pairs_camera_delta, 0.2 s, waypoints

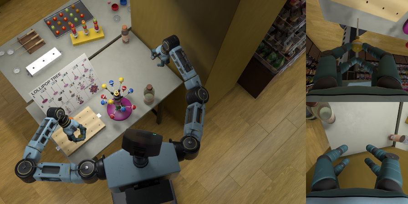R 31 -245 1851, -28 25 93, -56 -83 6, 40, tips 18 -28 131, 19 28 131, -19 27 131, -19 -28 131. L -388 191 1760, 44 60 67, 54 -77 34, 18, tips 19 17 129, 19 -18 130, -19 -5 126, -19 4 125. Base. Camera 1897, 3 -37 -93

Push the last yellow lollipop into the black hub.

R: position x=+0 y=+0 z=+0 rotation rx=+0.0 ry=-0.1 rz=+0.0 grip=+1 thumb thumb_x=+0 thumb_y=-1 thumb_z=-1 index index_x=+0 index_y=+0 index_z=+0 middle middle_x=+0 middle_y=+0 middle_z=+0 ring ring_x=+0 ring_y=+0 ring_z=+0 | L: position x=+77 y=-31 z=-31 rotation rx=+2.2 ry=-5.6 rz=+2.3 grip=-15 thumb thumb_x=+0 thumb_y=-30 thumb_z=-16 index index_x=+0 index_y=+44 index_z=-32 middle middle_x=+0 middle_y=+30 middle_z=-23 ring ring_x=+0 ring_y=-29 ring_z=-22 | base forward=+0 left=+0 turn_left=+0.0
